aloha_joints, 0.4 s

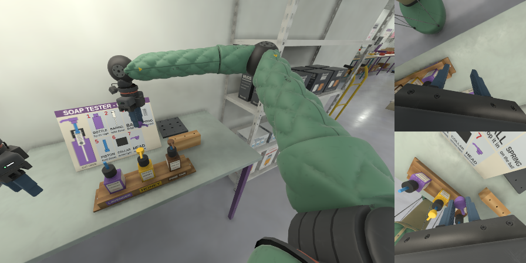R joints 111 31 -100 108 -70 87 18, 691 -22 243, -6 0 -100, 82 -57 -5, 26. L joints 102 68 -88 137 -77 96 -149, 519 285 212, 0 0 -100, 61 79 -1, 51. Torso joints 624. Base. Camera 141 -36 540, 73 -36 -58, -44 -90 1
[1.781, 1.195, -1.527, 2.385, -1.346, 1.675, -2.598, 0.46, 1.936, 0.549, -1.741, 1.878, -1.218, 1.520, 0.320, 0.23, 0.624, 0.000, 0.000, 0.000]

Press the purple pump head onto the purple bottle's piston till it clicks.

[1.782, 1.194, -1.527, 2.385, -1.345, 1.676, -2.597, 0.46, 2.006, 0.415, -1.784, 1.941, -1.083, 1.423, 1.072, 0.16, 0.623, 0.000, 0.000, 0.000]
